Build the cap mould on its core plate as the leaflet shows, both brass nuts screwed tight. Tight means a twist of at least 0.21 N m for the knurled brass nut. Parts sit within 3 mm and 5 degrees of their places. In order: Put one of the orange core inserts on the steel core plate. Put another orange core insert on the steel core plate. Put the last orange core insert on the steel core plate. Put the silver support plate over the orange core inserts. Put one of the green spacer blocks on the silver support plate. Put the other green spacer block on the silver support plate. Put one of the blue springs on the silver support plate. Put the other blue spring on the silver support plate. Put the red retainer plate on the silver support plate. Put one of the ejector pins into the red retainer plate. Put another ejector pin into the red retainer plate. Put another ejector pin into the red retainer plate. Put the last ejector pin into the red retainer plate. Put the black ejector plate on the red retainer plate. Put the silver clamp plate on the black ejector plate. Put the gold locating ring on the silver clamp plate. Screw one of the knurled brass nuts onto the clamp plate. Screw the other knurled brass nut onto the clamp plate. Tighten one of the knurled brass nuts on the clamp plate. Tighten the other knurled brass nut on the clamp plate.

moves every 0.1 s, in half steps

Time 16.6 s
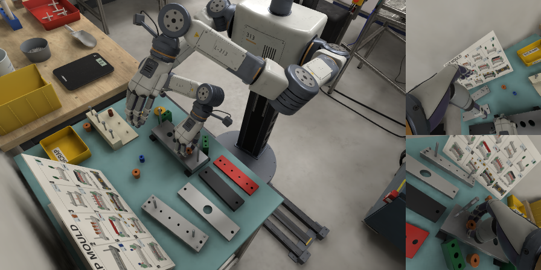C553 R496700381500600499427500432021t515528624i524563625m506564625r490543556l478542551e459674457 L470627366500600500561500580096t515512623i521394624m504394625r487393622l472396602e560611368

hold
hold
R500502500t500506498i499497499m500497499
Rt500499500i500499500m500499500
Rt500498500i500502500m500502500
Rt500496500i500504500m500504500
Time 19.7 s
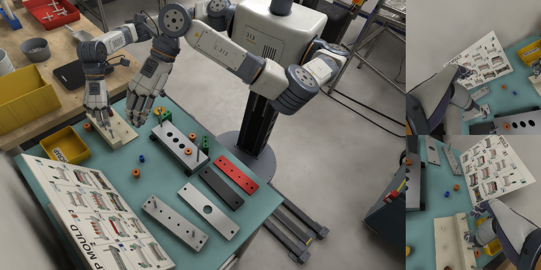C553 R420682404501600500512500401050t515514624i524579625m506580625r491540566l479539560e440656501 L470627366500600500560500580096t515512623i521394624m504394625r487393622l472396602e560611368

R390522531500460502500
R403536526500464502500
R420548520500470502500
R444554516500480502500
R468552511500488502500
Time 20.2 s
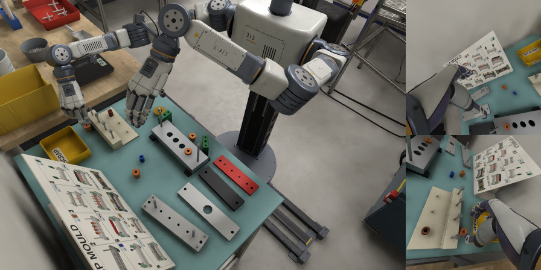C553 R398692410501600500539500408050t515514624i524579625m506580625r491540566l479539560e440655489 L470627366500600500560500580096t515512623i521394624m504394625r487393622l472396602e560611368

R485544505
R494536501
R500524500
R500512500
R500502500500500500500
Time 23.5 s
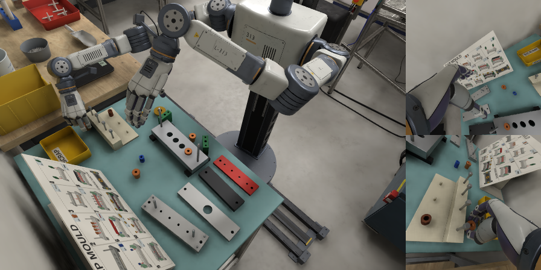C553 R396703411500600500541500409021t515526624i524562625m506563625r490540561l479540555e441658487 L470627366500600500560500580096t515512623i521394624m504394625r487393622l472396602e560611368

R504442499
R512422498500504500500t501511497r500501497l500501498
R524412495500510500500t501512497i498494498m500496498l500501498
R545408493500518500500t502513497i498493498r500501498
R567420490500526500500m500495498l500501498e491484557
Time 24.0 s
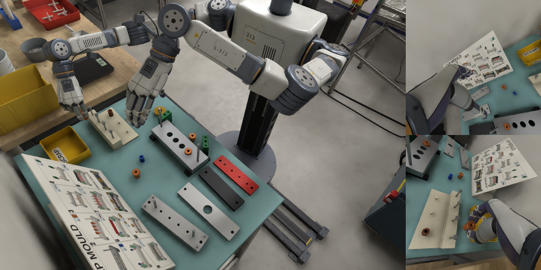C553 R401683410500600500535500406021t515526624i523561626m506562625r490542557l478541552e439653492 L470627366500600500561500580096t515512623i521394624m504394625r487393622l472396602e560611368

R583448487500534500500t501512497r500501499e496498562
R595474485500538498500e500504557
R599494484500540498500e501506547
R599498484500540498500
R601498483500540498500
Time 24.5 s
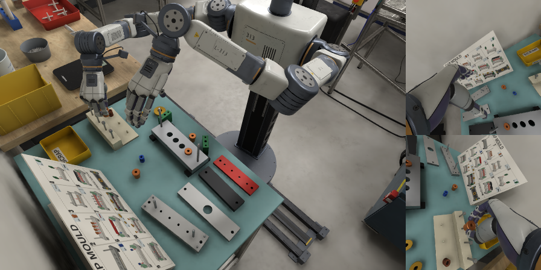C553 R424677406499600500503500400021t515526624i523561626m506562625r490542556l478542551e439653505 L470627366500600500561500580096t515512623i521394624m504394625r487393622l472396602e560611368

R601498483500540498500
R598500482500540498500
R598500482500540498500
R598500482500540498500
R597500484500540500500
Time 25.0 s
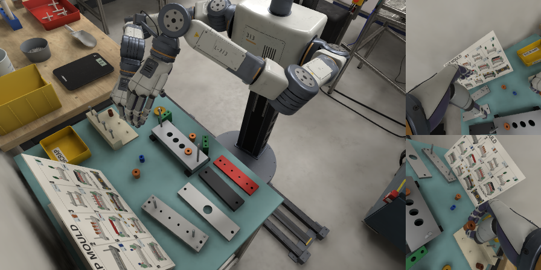C553 R449676401500600500468500405021t515526624i523561626m506562625r490542556l478542551e439655501 L470627366500600500561500580096t515512623i521394624m504394625r487393622l472396602e560611368

R599504484500540500500
R598506482500540500500
R598516482500540500500
R594524483502538500500
R585538487502534498500
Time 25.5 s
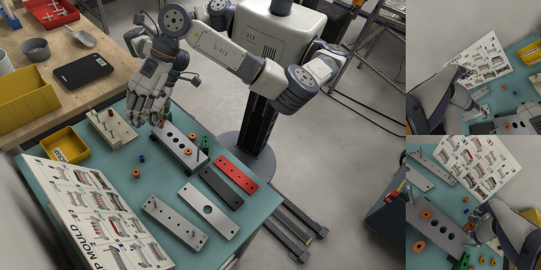C553 R474680397500600500438500422021t515526624i523561626m506562625r490542556l478542551e443660480 L470627366500600500560500580096t515512623i521394624m504394625r487393622l472396602e560611368

R567548488500526500500i499492497m500496499r500501500e526516437
R543552493500518500500e513502465
R522546496500510500500e505500487
R508540500
R502530502
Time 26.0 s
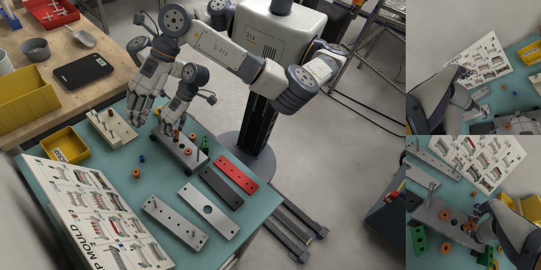C553 R484690395500600500427500431020t515526624i524561625m506562625r490543556l478542551e447663471 L470627366500600500561500580096t515512623i521394624m504394625r487393622l472396602e560611368

R500516500
R500506500
R500500500
hold
hold
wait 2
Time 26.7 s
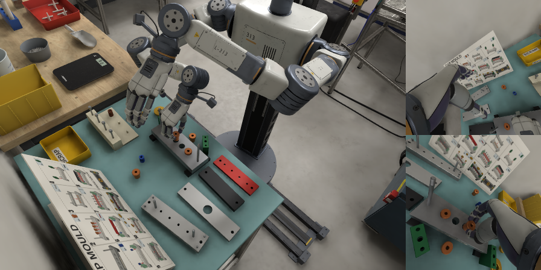C553 R484694395500600500427500431020t515526624i524561625m506562625r490543556l478542551e447664472 L470627366500600500560500580096t515512623i521394624m504394625r487393622l472396602e560611368

R500502498501500504500
R499504496502502508500
R499506496
R500506498
R500508500
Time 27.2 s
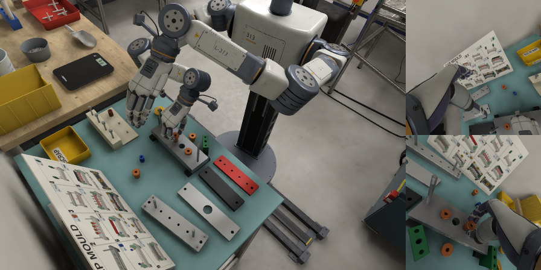C553 R483695394497600501427498432020t515526624i524561625m506562625r490543556l478542551e447664471 L470627366500600500560500580096t515512623i521394624m504394625r487393622l472396602e560611368

R500508500
hold
hold
hold
hold
R500506500
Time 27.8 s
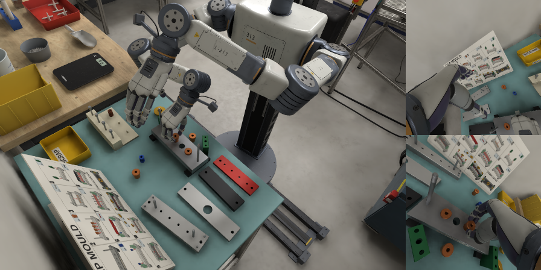C553 R483696394497600500427498432020t515526624i524561625m506562625r490543556l478542551e447665471 L470627366500600500561500580096t515512623i521394624m504394625r487393622l472396602e560611368

R500512500
R500516502
R500514500
R500512500
R500510500
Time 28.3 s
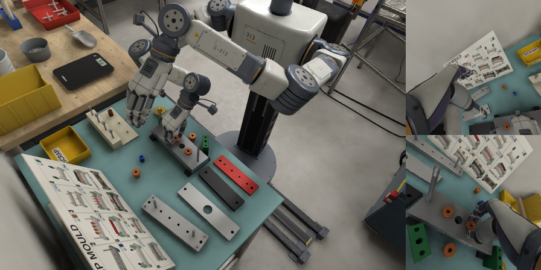C553 R484699394497600501427498432020t515526624i524561625m506562625r490543556l478542551e448667472 L470627366500600500561500580096t515512623i521394624m504394625r487393622l472396602e560611368

hold
hold
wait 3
Lr500502500
Li501500500m501500500r500520501l501508504
Li502500500r501552487l503537506
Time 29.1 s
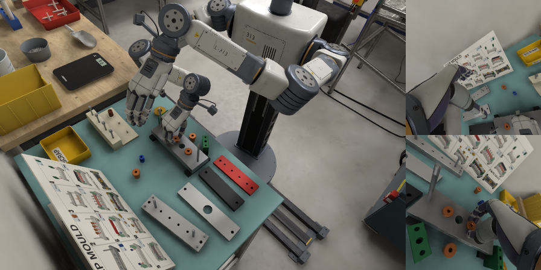C553 R484700394497600501427498432020t515526624i524561625m506563625r490543556l478542551e448667472 L470627366500600500560500580096t515512623i522394624m504394625r488406623l472400605e560611368

Li502500500m502500500r502563457l507561486
Lr502543447l506555457
Lr502515460l504527453
Li501500500r501501486l501504471
Lr500500498l500499493
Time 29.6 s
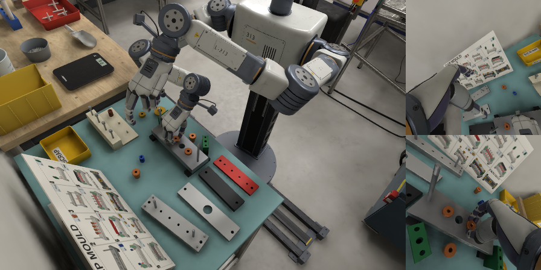C553 R484700394497600501427498432020t515527624i524561625m506563625r490543556l478542551e448667472 L470627366500600500560500580096t515512623i524395624m506394625r490460569l479461562e560611368

Rt502508498i499493498m500497499 L500498500500502500500t500495501i500507501m500506500r500500497l501500497
Rt501503500i500498500m500499500 L506492507500510500500t500488501i500515501m500512500l500500498
Rt500499500i500501500m500501500 L511488514500518500500t500488501i500514501m500512500
R500502500t500497500i500503500m500503500 L517490521500528500500t500487500i500511500m500512500
Rt500495500i500505500m500505500 L519498525500536500500t500488500i500511500m500512500
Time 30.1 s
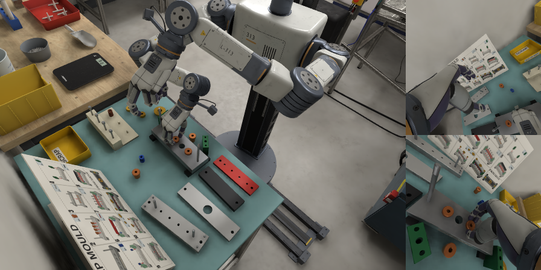C553 R483700394497600500427498432024t515525624i524564626m506565625r490543556l478542551e448667472 L472625369500600500572500570072t515497624i524412626m506409625r490460566l479461560e562611366

Rt500490500i500513500m500511500r500498503l500498504 L522502526500540500500t500487500i500510500m500512500
Rt500489500i499511500m500509500r500499503l500499503 L522506526500542500500t500495500i500501500m500502500
Rt500490500r500498507l501498506 L522506526502540500500t500485499i500505499m500506499r500499498l500499498
R500498500t499493500i500501500r500500504l501499502 L522508528502540500500t500498500i500502500m500502500r500499500l501500500
R500486500r500500504l501498503 L522508528502540500500t501487499i499509499m500509499r500500498l500500499
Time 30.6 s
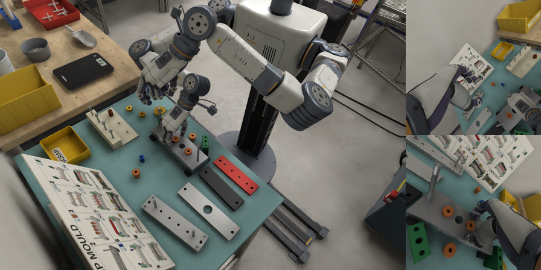C553 R483700394497600501427498432046t515513624i524575626m506575625r490541562l479540556e448667472 L478627376500600500592500540048t515483624i524421625m506419625r490459565l479461559e569617360

R500468500t500499501r500500502l501499503 L522512528500542500500t500504500i500501500m500502500r500500501l500500501e523518483
R500448500t500505501e493472487 L522512526500540500500i500499500l500500501
R498434502500498500500t500507500r500500502l500500502e489460488 L522514526500540500500
R494418509500496500500r500499502e479430496 L520516529502540500500
R486406521500494500500e470400512 L520520529502540500500
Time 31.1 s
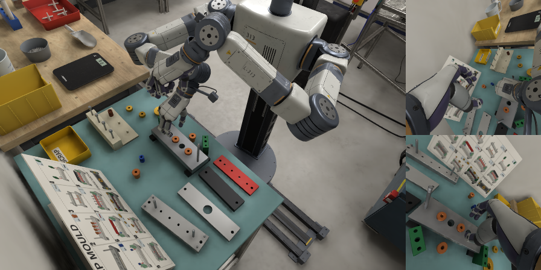C553 R483684396497600500428498431041t515519624i524574626m506575625r490541566l479539559e445658470 L483631383500600500600500505050t515486624i523421625m506421625r490460566l479461560e574622356

R475406538500490500500t500501500e462388545 L520522529500540498500
R466412554500486498500e466408572 L522526528500540500500
R457424568502484498500 L522530528500540500500
R448436576502480498500 L522532528502540500500
R444452583502478498500 L520538529502540498500
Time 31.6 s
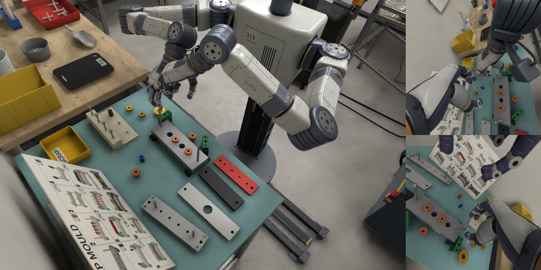C553 R473664411498600500438499421040t515519624i524574626m506575625r490540566l479539559e438639489 L489638390500600500595500470050t515486624i523421625m506421625r490460566l479461560e576631354

R441464588500476498500 L520544529500540498500
R441474592500476498500 L522550528500542500500
R443482589500476498500 L522556528500540500500
R447486580502478498500 L522570526502540500500
R451492571502482498500 L522582526502540500500
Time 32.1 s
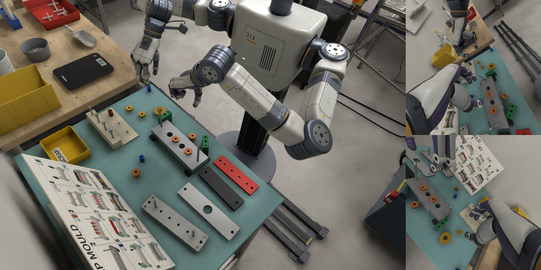C553 R459659433499600500456500410040t515519624i524574626m506575625r490540566l479539559e442637527 L495653397500600500579500438050t515486624i523421625m506421625r490460566l479461560e577643353

R459496559500484500500 L519596525500538500500
R467500548500488500500 L519606523500534498500
R479506529500492500500 L514612518500526498500
R489514515 L511614514500520500500
L508608509500514500500e522556510
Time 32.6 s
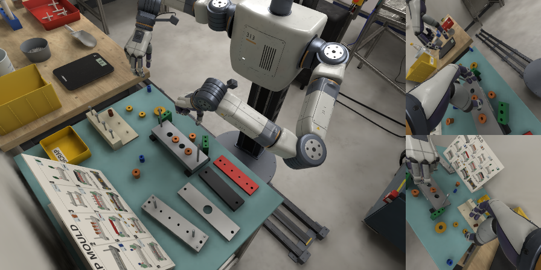C553 R453660442499600500463499407040t515519624i524574626m506575625r490540566l479539559e449634544 L498677402500600499562499422050t515486624i523421625m506421625r490460566l479461560e581660355

R500506500 L505598505502510500500e522544508
L502580502e516538509
L502568502500502500500
L500550502
L500538500
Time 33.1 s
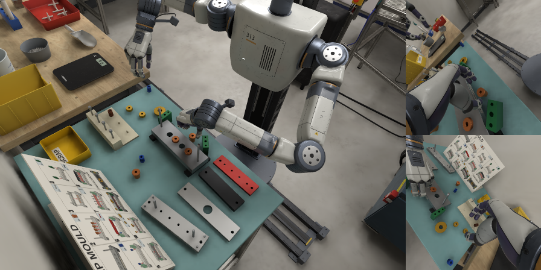C553 R453660442499600500462500407040t515519624i524574626m506575625r490540566l479539559e450634544 L499697403500600500558500419050t515486624i523421625m506421625r490460566l479461560e585670358

L500522500
hold
hold
hold
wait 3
L500512498t500495500i500505500m500504500
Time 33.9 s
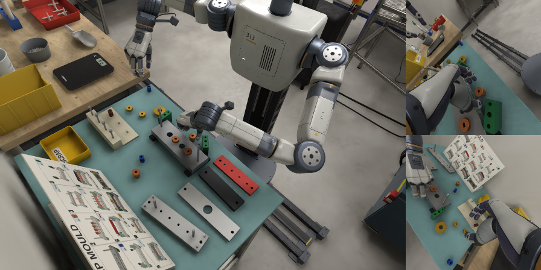C553 R453660442499600500462500407040t515519624i524574626m506575625r490540566l479539559e450634544 L499700403500600500558500419050t515486624i523421625m506421625r490460566l479461560e586671358

L500524498
L502528498t500495500i500505500m500504500
L502522498t500496500i500505500m500504500
Lt500496500i500505500m500504500
L500506500i500505500m500504500
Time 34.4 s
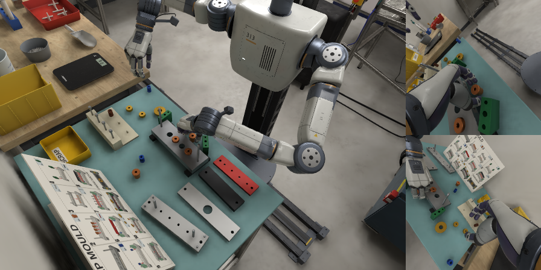C553 R453660442499600500462500407040t515519624i524574626m506575625r490540566l479539559e450634544 L499705402500600500558500419035t515479624i523429625m506428625r490460566l479461560e587673359

Lt500497500i500505500m500504500
Lt500497500i500505500m500504500
Lt500497500i500505500m500504500
Lt500496500i500505500m500504500
Lt500496500i500505500m500504500
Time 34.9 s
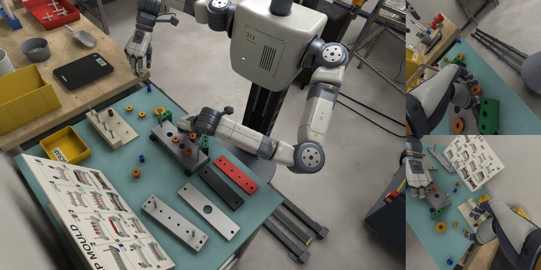C553 R453660442499600500462500407040t515519624i524574626m506575625r490540566l479539559e450634544 L499705402500600500559500419025t515475624i524436626m506434625r490460566l479461560e587673359

Lt500496500i501500500m500504500
Lt500501500m500504500
Lt500499500i500502499m500499500
Lt500494499i499505499m500501499r500500499l500500499
Lt500489498i499507499m500503499r500500497l500500497
Lt500492498i499505499m500503499l501500497
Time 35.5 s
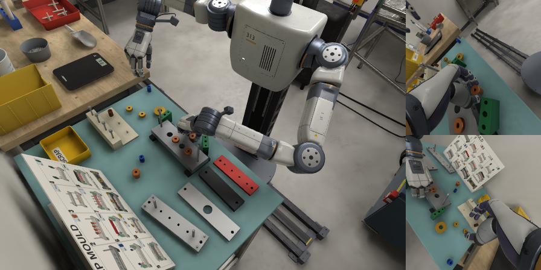C553 R453660442499600500462500407040t515519624i524574626m506575625r490540566l479539559e450634544 L499705402500600500558500419022t515473624i524437626m506436625r490460565l479461559e587673359

Li499504499r500500497
Lt501492498i499505499r500500497l501499498
L500498500t502491498m500503499l500500498
L500486500r500500497l500500498
L500472500i499506498r500500497l500500498
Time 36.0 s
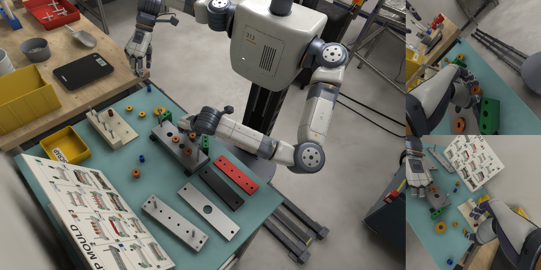C553 R453660442499600500462500407040t515519624i524574626m506575625r490540566l479539559e450634544 L499703402500600500559500419021t515473624i524437626m506436625r490460560l479461555e587673359

L498456498500492502500l500499498
L497450496500482500500r500499497l500499498
L494458491500472500500t501490498m500504499l500499498
L494470489500464500500t501489497i499507498
L493478487500460500500t501487497m500505498r499499499l500499499
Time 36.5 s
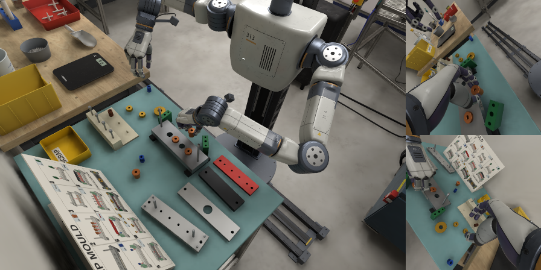C553 R453660442499600500462500407040t515519624i524574626m506575625r490540566l479539559e450634544 L498694400500600500575500433021t515473624i524438626m506436625r490459557l478459552e587669357

L493482487500460500500l500499499
L492488489500460500500r499499499
L492490489500458500500t502488497r500499499
L492494489500458500500
L491494488500460500500
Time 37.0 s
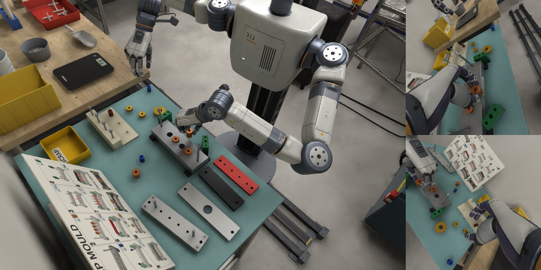C553 R453660442499600500462500407040t515519624i524574626m506575625r490540566l479539559e450634544 L496691397500600500593500465020t515472624i525438626m506437625r490458556l478458551e589668356

L494494489500460500500
L494494489498460500500
L492496489498458500500
L492498489500458500500
L492498489500460500500
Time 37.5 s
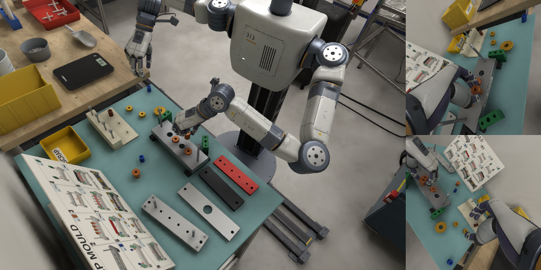C553 R453660442499600500462500407040t515519624i524574626m506575625r490540566l479539559e450634544 L494690395500600500600500496020t515472624i525438626m506437625r490458556l478458551e588668356

L494498489500460500500e484496503
L493498487500460500500
L491498488500458500500
L492500489500458500500
L492500489498460500500
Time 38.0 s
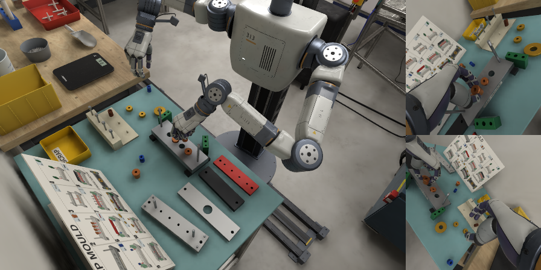C553 R453660442499600500462500407040t515519624i524574626m506575625r490540566l479539559e450635544 L492690391500600500593500536020t515472624i525438626m506437625r490458556l478458551e583669358

L492500489498460500500
L493500487500460498500
L494502489500458498500
L492506489500462500500e473488508
L494514493500474500500e485482499
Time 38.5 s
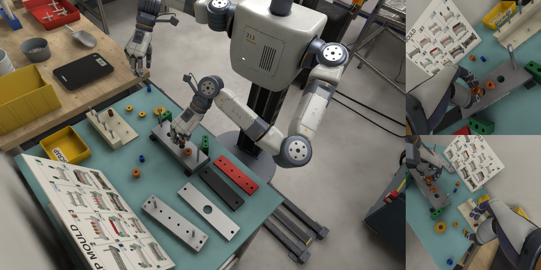C553 R453660442499600500462500407040t515519624i524574626m506575625r490540566l479539559e450635544 L490691389500600500576500565020t515472624i525438626m506437625r490458556l478458551e576669361

L497518495498486500500e495486497
L500516498t503488497i498508497r500499500e500494498
hold
hold
hold
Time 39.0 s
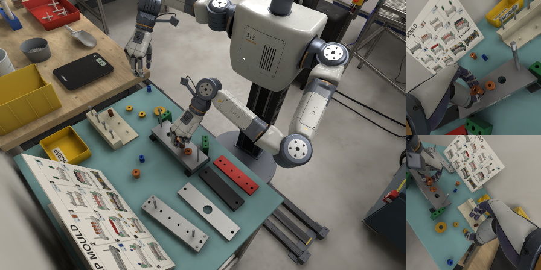C553 R453660442499600500462500407040t515519624i524574626m506575625r490540566l479539559e450634544 L490693388500600499573501568020t516473624i524438625m506437625r490457556l478458551e576667361

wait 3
L500502500
Lt500488497m500504499
L500504500502500502500
L500504498
L500506498
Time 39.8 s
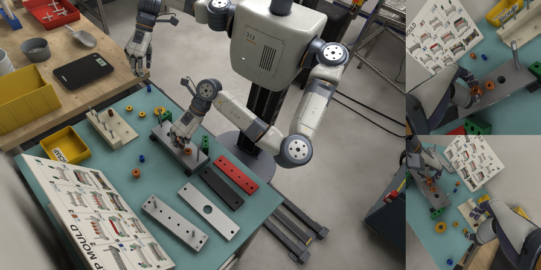C553 R453660442499600500462500407040t515519624i524574626m506575625r490540566l479539559e450634544 L490694388499600500573500568020t515472624i524438625m506437625r490457556l478458551e576668361

L500506500
L500506502
L500506500
hold
hold
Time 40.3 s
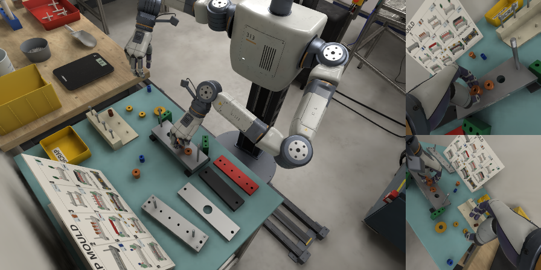C553 R453660442499600500462500407040t515519624i524574626m506575625r490540566l479539559e450634544 L490696388499600501573500568020t515472624i524438625m506437625r490457556l478458551e577668361

hold
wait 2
L500506500
L500512500
L502516500t503488497m500505498
L500514500
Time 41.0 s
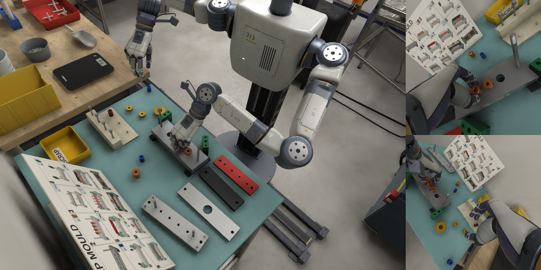C553 R453660442499600500462500407040t515519624i524574626m506575625r490540566l479539559e450634544 L490698388499600500573500568020t515473624i524438625m506437625r490457556l478458551e577669361

L500512500
L500510500
hold
hold
Lt501491498i499506499m500503499
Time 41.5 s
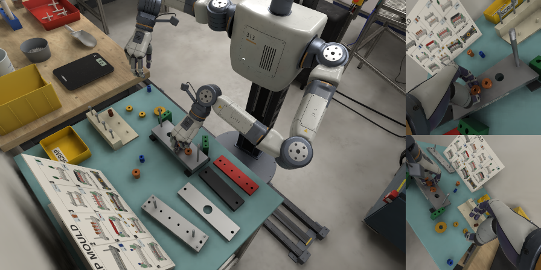C553 R453660442499600500462500407040t515519624i524574626m506575625r490540566l479539559e450634544 L490700388499600501573500568020t516473624i524438625m506437625r490457556l478458551e578670361

Lt500497500i500502500m500501500
Lt500501500i500499500m500499500
Lt500503500i500497500m500497500
L500502500t500505500i500495500m500495500
Lt500515500i500484500m500485500r500502503l500502504
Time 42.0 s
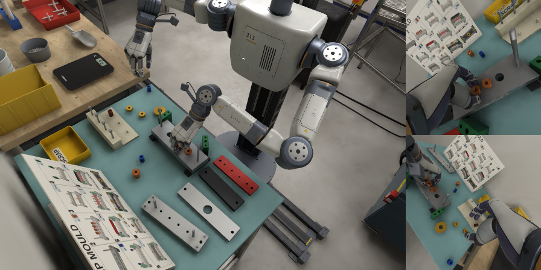C553 R453660442499600500462500407040t515519624i524574626m506575625r490540566l479539559e450634544 L490700388499600500573500568028t516476624i524434626m506433625r490457556l478458551e578670361

Lt499516499i500481499l500501503
Lt499515499i499482498r500502507l501502506
Lt499506499i499492499r500500504l501500503
Lt500497500i499501500r500500503l500500503
Li500505501r500500502l500500502
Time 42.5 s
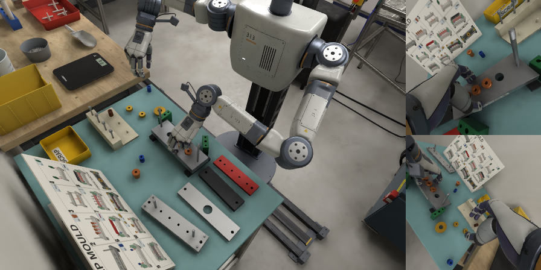C553 R453660442499600500462500407040t515519624i524574626m506575625r490540566l479539559e450634544 L490700388499600500573501568055t515489624i523417625m506421625r490459563l478460557e578670361

Lt500495501i500505501m500498501
L500498500r500500502
L498486500r500500502l500500501
L493474497
L481468486m500500499r500501501
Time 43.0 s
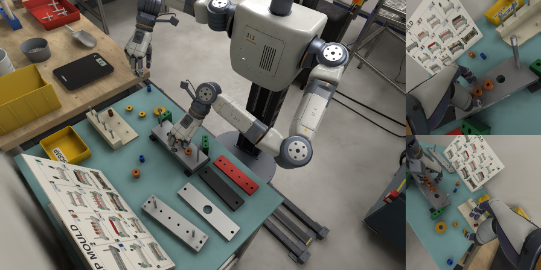C553 R453660442499600500462500407040t515519624i524574626m506575625r490540566l479539559e450634544 L489696387499600500573501568051t515486625i523421626m506420626r490459565l478460559e577669361

L466472474m500501500
L444480458m500501500l501501501
L428490449e461474510
L416498442e454470514
L414500438
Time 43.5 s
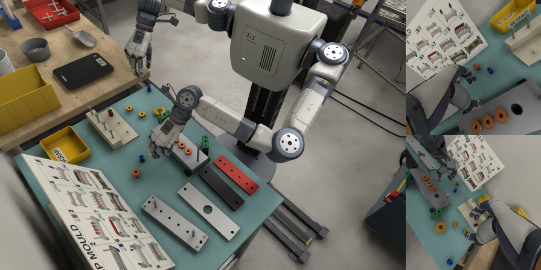C553 R453660442499600500462500407040t515519624i524574626m506575625r490540566l479539559e450634544 L472693376500600501573500568050t515486625i523421626m506421626r490460566l479461560e569663363

L416500438498500500500
L418500437
L426504446498500500500e447466529
L440512457e456460523
L457518468e469466517
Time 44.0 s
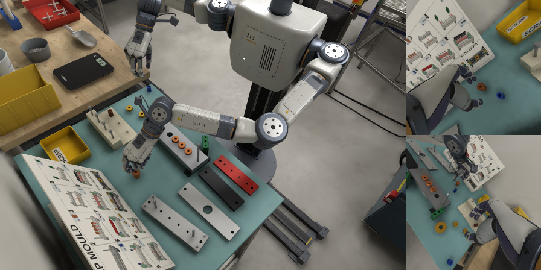C553 R453660442499600500462500407040t515519624i524574626m506575625r490540566l479539559e450634544 L454695363501600500573499568050t515486625i523421626m506421626r490460566l479461560e556655370

L473524479e480478510
L485526489e491486504
L493524495e496492501
L500516500
hold
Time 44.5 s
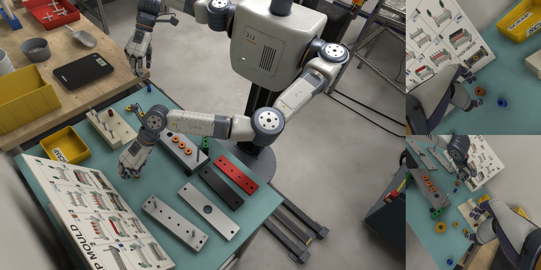C553 R453660442499600500462500407040t515519624i524574626m506575625r490540566l479539559e450635544 L451700361500600500573500568050t515486625i523421626m506421626r490460566l479461560e553652372

hold
hold
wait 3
L500512498t500495500i500505500m500506500e498498500
L500524498e496496501
L500528498500498500500t500495500i500505500m500506500e496500503
